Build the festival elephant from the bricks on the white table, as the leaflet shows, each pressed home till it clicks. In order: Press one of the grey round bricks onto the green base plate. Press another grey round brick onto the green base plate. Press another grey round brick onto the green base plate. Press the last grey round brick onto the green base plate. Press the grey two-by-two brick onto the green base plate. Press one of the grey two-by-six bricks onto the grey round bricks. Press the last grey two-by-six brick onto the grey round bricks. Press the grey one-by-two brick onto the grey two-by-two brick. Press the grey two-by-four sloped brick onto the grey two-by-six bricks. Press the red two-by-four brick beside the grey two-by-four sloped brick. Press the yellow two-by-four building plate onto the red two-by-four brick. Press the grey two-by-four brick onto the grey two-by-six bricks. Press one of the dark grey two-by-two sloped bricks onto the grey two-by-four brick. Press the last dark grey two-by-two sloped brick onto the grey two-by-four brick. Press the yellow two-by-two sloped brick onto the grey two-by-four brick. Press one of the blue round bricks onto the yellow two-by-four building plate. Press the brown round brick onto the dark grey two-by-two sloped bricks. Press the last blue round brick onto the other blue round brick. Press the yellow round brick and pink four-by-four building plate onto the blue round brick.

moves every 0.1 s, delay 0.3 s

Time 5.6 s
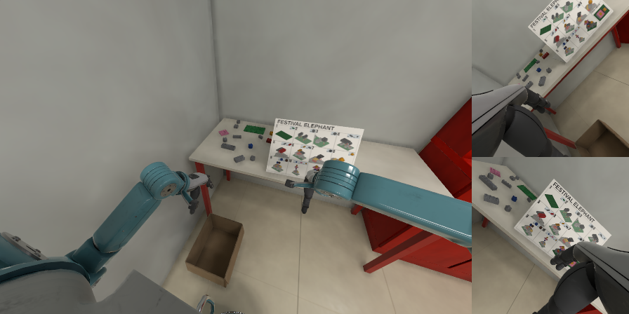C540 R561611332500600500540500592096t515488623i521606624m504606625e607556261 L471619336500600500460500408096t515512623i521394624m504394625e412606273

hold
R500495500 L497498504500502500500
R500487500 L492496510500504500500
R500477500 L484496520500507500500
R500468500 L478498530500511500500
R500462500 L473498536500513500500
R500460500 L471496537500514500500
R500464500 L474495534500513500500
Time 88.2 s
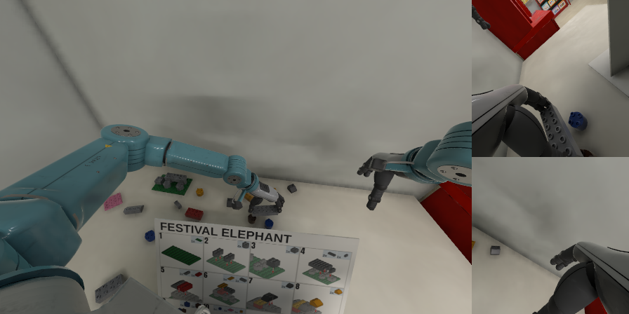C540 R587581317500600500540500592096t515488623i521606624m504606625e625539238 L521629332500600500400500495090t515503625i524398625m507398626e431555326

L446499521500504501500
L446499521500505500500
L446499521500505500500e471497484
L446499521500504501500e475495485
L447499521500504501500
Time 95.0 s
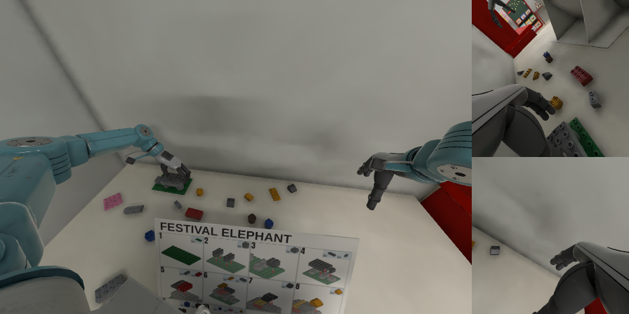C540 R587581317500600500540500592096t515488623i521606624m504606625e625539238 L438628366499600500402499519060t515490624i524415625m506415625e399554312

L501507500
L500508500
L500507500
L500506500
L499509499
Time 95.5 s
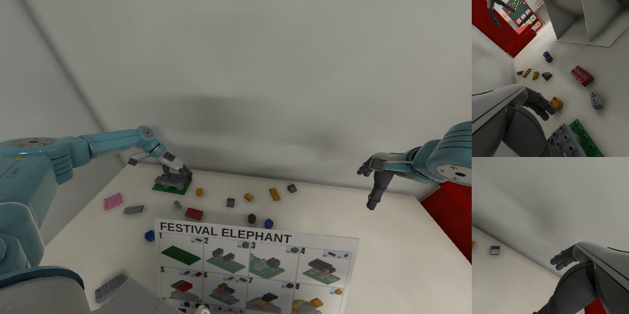C540 R587581317500600500540500592096t515488623i521606624m504606625e625539238 L439630366499600500402499519060t515490624i524415625m506415625e400555312

L499511499
L499513499
L499516499
L498516499t499498501
L497515499
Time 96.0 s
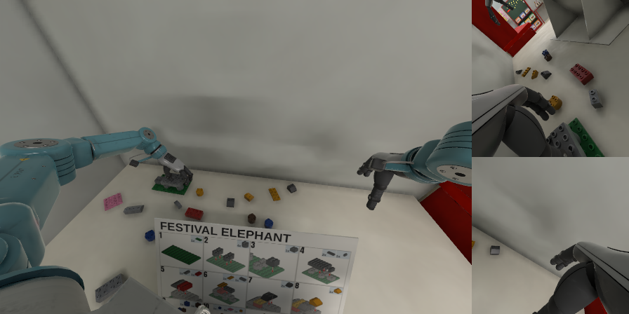C540 R587582317500600500540500592096t515488623i521606624m504606625e624539238 L439632367498600500402498519062t515492624i524415625m506415625e400556313

Lt499497501
Lt498496501
hold
hold
L497511498t497496500
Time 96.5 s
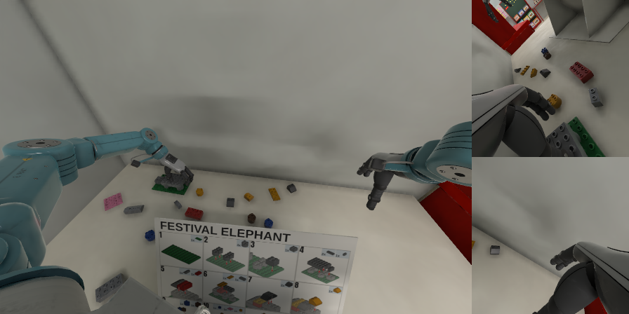C540 R587582317500600500540500592096t515488623i521606624m504606625e624539239 L439632367497600501402496518062t517492624i524415625m506415625e401556313

L497507498
L498502498t497496500
L499497499
L500490499t498498500
L500486499500499498500t500499500i500502500m500503500
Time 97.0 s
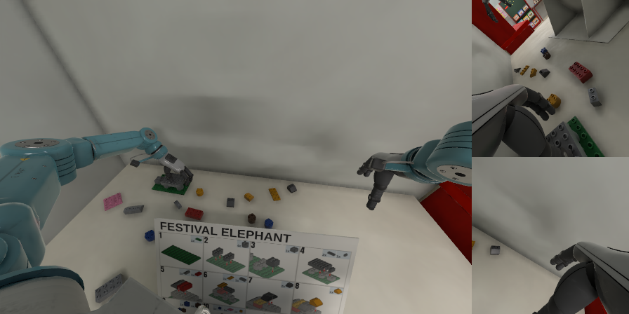C540 R587581317500600500540500592096t515488623i521606624m504606625e625539238 L439632366497600500402497518059t515490624i524415625m506415625e400556312

L501489496500495499500t501502500i500508500m500508500
L502495492500489499500t502502500i500512500m500512500
L502501488500483499500i500512500m500512500
L503506484500478500500t501496500i500501500m500501500
L504509482500474500500t501482498i499504499m500504498
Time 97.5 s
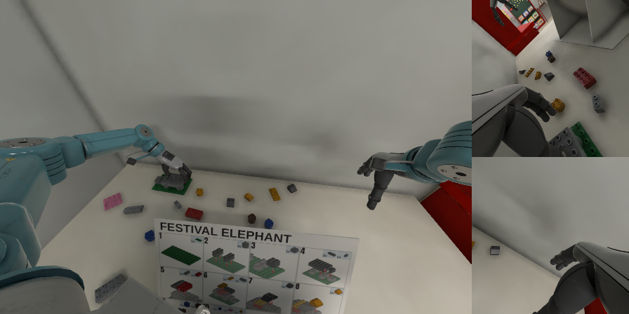C540 R587581317500600500540500592096t515488623i521606624m504606625e625539238 L439627364499600500401499511051t514489625i524423626m506423625e395553309

L505509481500471500500t500496500i500504500m500504500
L504508480500470500500t500496500
L503506479501472500500t499497500
L502504480501475499500
L501502481500478499500t500496500
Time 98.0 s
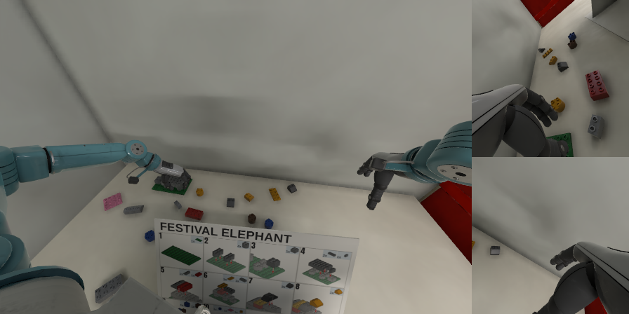C540 R587581317500600500540500592096t515488623i521606624m504606625e625539238 L441631355498600500407498462035t515481624i524431625m506431625e384549297

L499501484500481499500t501492499i500505499m500504499
L499501487500485499500t500500501i500501500m500499500
L499503490500489500500t500500501i500499500m500499500
L499505494500493500500
L499504498500496500500
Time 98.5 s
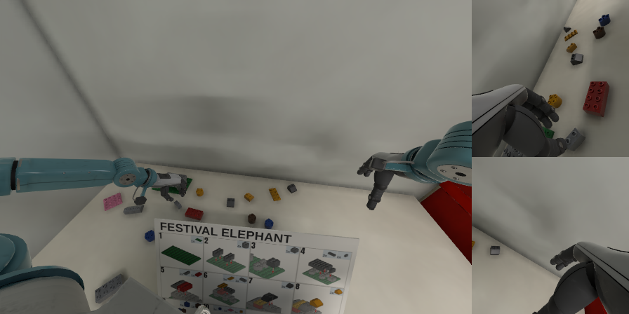C540 R587581317500600500540500592096t515488623i521606624m504606625e625539238 L442632345500600500428500431024t515473624i524434625m506434625e379545289

L500502499
hold
L500500500
hold
L499505500
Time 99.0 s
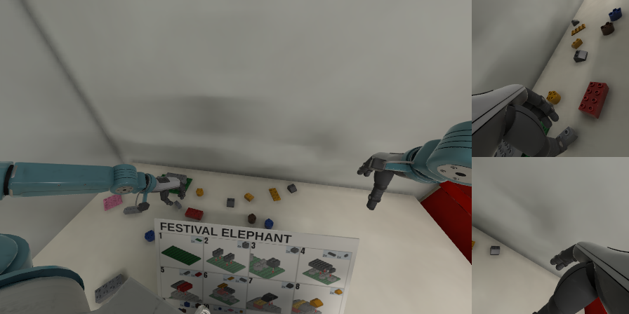C540 R587581317500600500540500592096t515488623i521606624m504606625e625539238 L441634344499600500433500426028t515475625i524432625m506432625e379545288

L499511500
L500516499
L500517500499500499500
L500511500
hold
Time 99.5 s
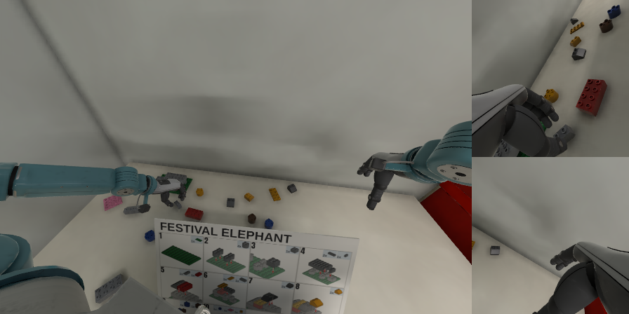C540 R587581317500600500540500592096t515488623i521606624m504606625e625539238 L441638343499600500433500426028t515475625i524432625m506432625e380547290

hold
Lt500496499i500502500m500502500
Lt500493499i500505500m500505500
Li500505500
Lt500496500i500505500m500505500
Lt500497500i500505500m500505500
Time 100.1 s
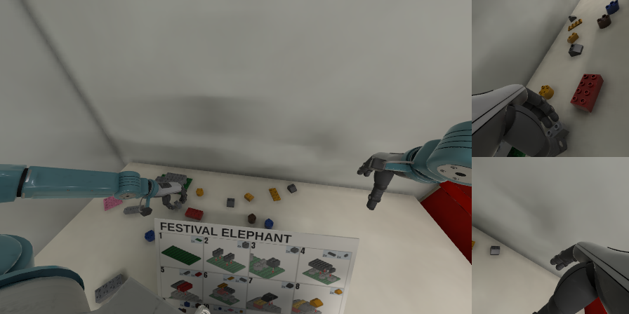C540 R587581317500600500540500592096t515488623i521606624m504606625e625539238 L441641343500600499433500426025t515473624i524433625m506433625e380548291

Lt500497500i500505500m500505500
Lt500501500i500506500m500505500
Lt501492497i499504498m500503498
Lt502480493i498508497m499507496
Lt503470488i498511495m499511494
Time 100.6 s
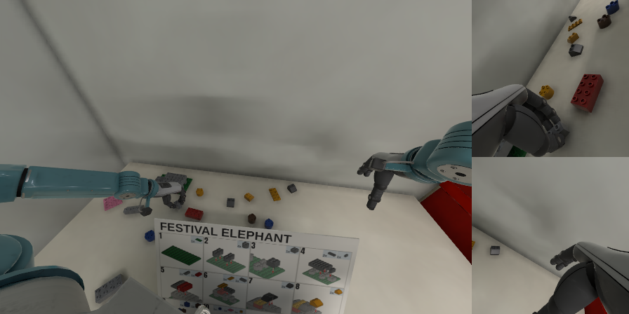C540 R587581317500600500540500592096t515488623i521606624m504606625e625539238 L441641343500600499433500426013t515468625i524440626m506440626e380548291

Lt503473489i498512495
Li498514495m499512494
Lt503474489
hold
hold
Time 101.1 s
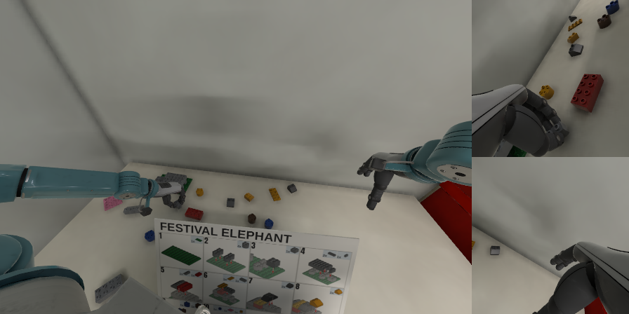C540 R587581317500600500540500592096t515488623i521606624m504606625e625539238 L441641343500600499433500426010t515465624i524441625m506441625e380548291

L499497503501495500500
L499493505501489501500
L498490508500483501500
L497489510500477500500
L495488513501472500500
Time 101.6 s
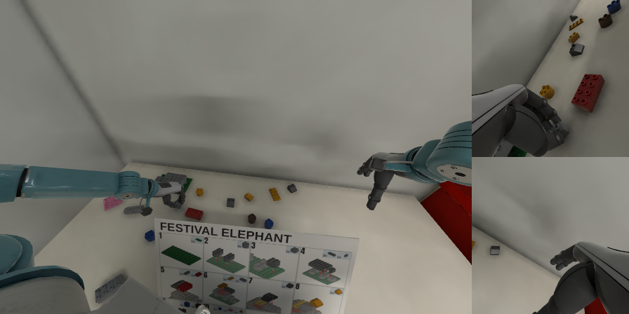C540 R587581317500600500540500592096t515488623i521606624m504606625e625539238 L441640344500600500437500422010t515466624i525441626m505441625e380547290

L495488514501469500500
L494487515500468500500
L492487515500467500500
L489488514500467500500e508501513
L487488514500467500500
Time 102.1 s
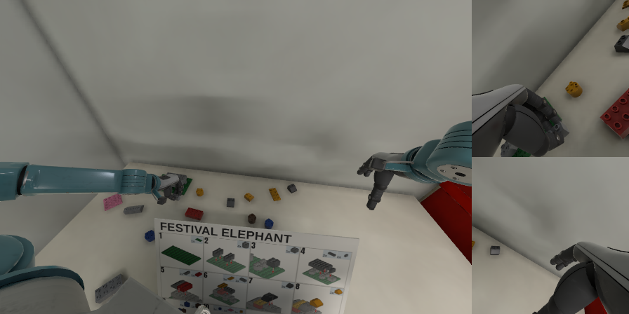C540 R587581317500600500540500592096t515488623i521606624m504606625e625539238 L439634351500600500480500402010t515466624i525441625m505441625e381548292

L484488515500467500500
L481490514500468501500
L478491516500468501500
L477494517500467500500
L477499518500467500500
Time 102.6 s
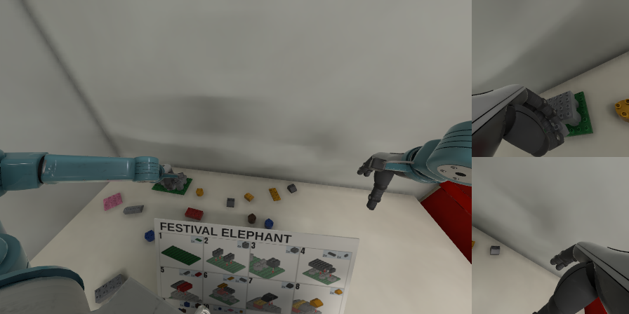C540 R587581317500600500540500592096t515488623i521606624m504606625e625539238 L431627358500600500541500409010t515466624i525441625m505441625e386549299

L477502519500468501500
L479505519500471501500e518505518
L482508518500474500500i496514494
L486509517501478500500
L489510513500483501500
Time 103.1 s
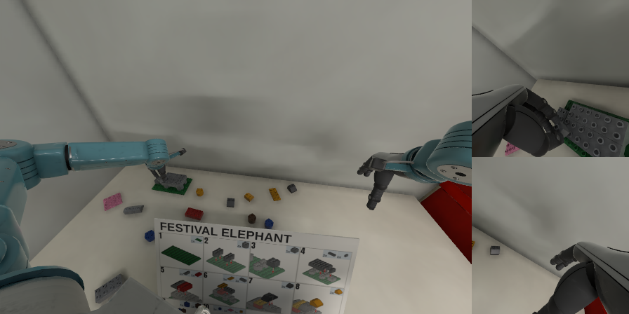C540 R587581317500600500540500592096t515488623i521606624m504606625e625539238 L419625368500600500586500449010t515466624i525441625m505441625e393552307

L492510509500489501500
L495509505500493500500
L498505502
L499502501
hold
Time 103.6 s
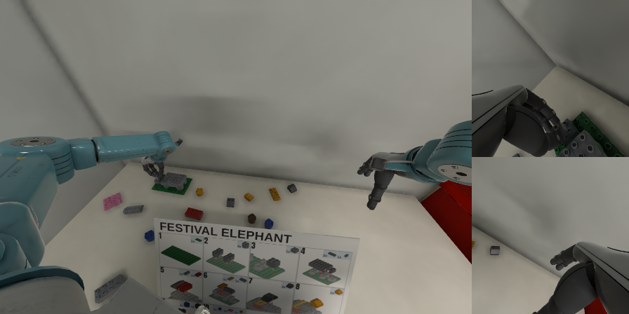C540 R587581317500600500540500592096t515488623i521606624m504606625e625539238 L413630375500600500598500479010t515465624i523441625m505441625e401555313

L500500500
hold
L500501501501501500500
L501503502501502500500
L501503501500502500500
L500502501499502500500t502474489
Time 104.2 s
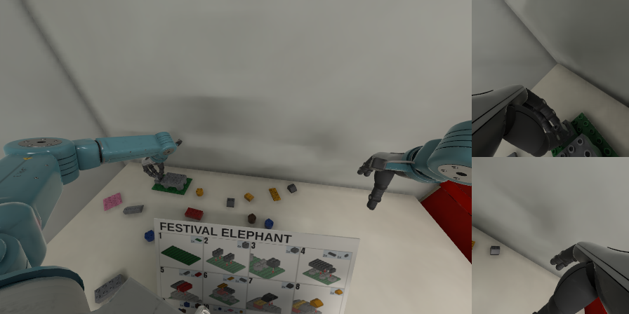C540 R587581317500600500540500592096t515488623i521606624m504606625e625539238 L412631375500600500598500480010t515465624i523441625m505441625e401556313

L500502501
L500503500
L500503500
L500503500
L500504500
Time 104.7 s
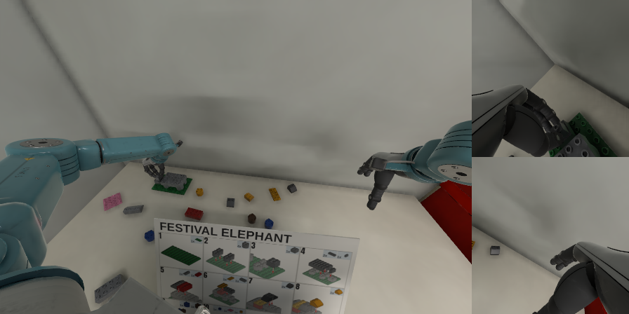C540 R587581317500600500540500592096t515488623i521606624m504606625e625539238 L413633376500600500597500478010t514465624i523441625m505441625e402556313

L500505500
L500506500
L500506500
L500506500
hold
